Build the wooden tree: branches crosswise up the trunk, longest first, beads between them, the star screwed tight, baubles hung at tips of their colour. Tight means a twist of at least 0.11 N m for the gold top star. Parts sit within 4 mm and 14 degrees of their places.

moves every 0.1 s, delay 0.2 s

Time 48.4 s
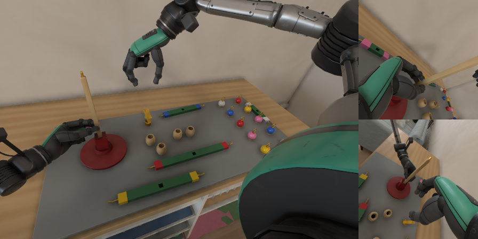C541 R482559360500600500402500478043t514518625i524576625m506576626r490540566l479539560e575513323 L443597343590499543543484411008t516465625i524444626m507441625r490457556l478459551e401554229 E460534

R510507503499504499500
R517512504499507498500e514512497
R524518505499510497500e518518496
R530523505498512496500e523524493
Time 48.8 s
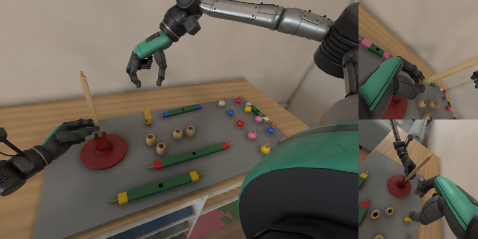C541 R485562360501600499402501482043t514518625i524576625m506576626r490540566l479539560e577514323 L443597343590499543543484411008t516465625i524444626m507441625r490457556l478459551e401554229 E460534

R534528505498515495500e526528490
R538530505499518495500e529530485
R540531503499520496500e530533480
R541531502499522497500e530536476
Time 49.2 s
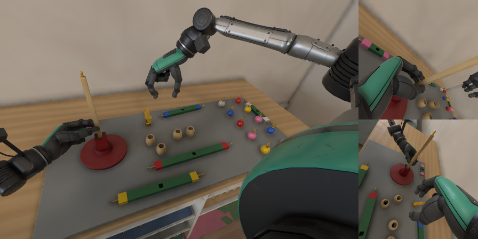C541 R498572362507600496400507502043t514518625i524576625m506576626r490540566l479539560e586524320 L443597343590499543543484411008t516465625i524444626m507441625r490457556l478459551e401554229 E460534

R541531501500525497500e528537472
R541530499501526498500e526538467
R540528497502526499500
R538524497503527499500
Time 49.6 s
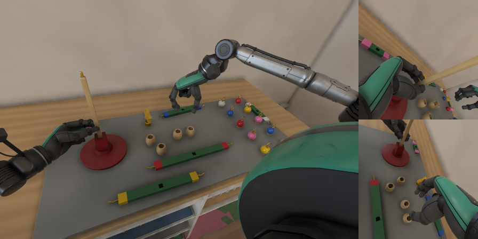C541 R516586363509599492407511536043t514518625i524576625m506576626r490540566l479539560e599539310 L443597343590499543543484411008t516465625i524444626m507441625r490457556l478459551e401554229 E460534

R535520496503527500500
R533517496503526501500
R530514495504524501500e507525464
R526510495504521501500e504522467
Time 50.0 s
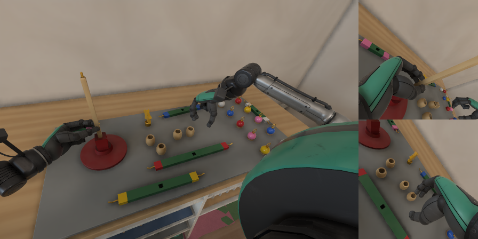C541 R532596362505600493429508570043t514518625i524576625m506576626r490540566l479539560e608554293 L443597343590499543543484411008t516465625i524444626m507441625r490457556l478459551e401554229 E460534

R522507496504518501500e502518471
R518504496503515501500
R513503497502511501500
R508502498502507500500
